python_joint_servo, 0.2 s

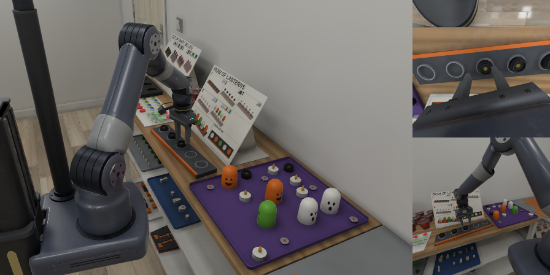R joints -51 45 79 0 56 25, 372 391 63, 0 0 -100, -44 90 0, 48. Torso joints 518. Base. Camera 108 -792 738, 26 84 -48, 96 -28 2
arm.servo_j([-0.897, 0.789, 1.378, -0.004, 0.972, 0.442])
arm.gripper.move(0.048)
torso.move(0.518)
base.move(0.000, 0.000, 0.000)

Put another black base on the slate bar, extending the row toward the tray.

arm.servo_j([-0.834, 0.715, 1.436, -0.005, 0.989, 0.283])
